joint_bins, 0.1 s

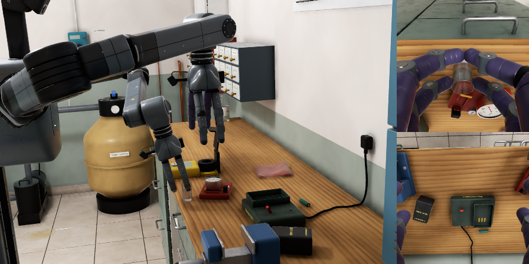R joints 128 66 -114 101 -74 97 123, 547 -286 292, 0 0 -100, 0 100 0, 151, tips 22 -87 176, 22 87 176, -22 87 176, -22 -87 176. L joints 97 29 -111 127 71 -74 9, 498 -40 54, 22 -1 -97, 4 100 0, 0, tips 22 10 172, 22 -7 171, -22 -22 176, -22 23 176. Torso joints 649. Camera 322 -1485 578, 16 96 -23, 98 -18 -5

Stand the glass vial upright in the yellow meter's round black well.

128 128 128 128 128 128 128 255 128 128 128 128 128 128 128 128 128 128 128 128 128 128 128 128 128 128 128 0 128 128 128 128 128 128 128 128 128 128 128 128 128
